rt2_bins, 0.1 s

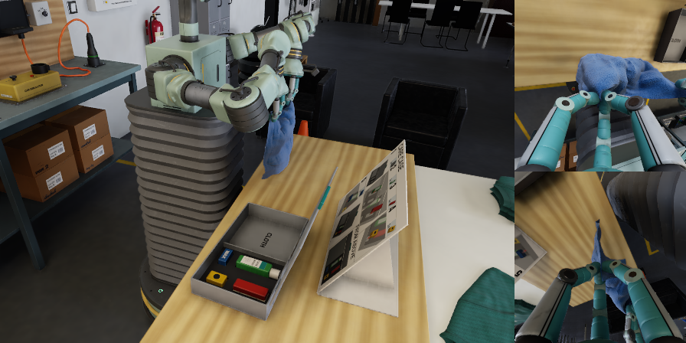R 361 -76 276, 0 17 -98, -50 86 15, 0, tips 0 -6 148, 8 6 149, -6 3 148. L 361 95 275, 0 -26 -97, 50 -84 22, 0, tips 0 8 147, 4 -6 144, -8 4 145. Base. Camera 650 -1175 737, -25 82 -51, 95 31 4

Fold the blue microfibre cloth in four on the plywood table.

0 128 128 128 128 128 128 166 128 128 128 128 128 128 128 128 128 128 128 128 128 128 128 183 128 128 128 128 128 128 128 128 128 128 128 128
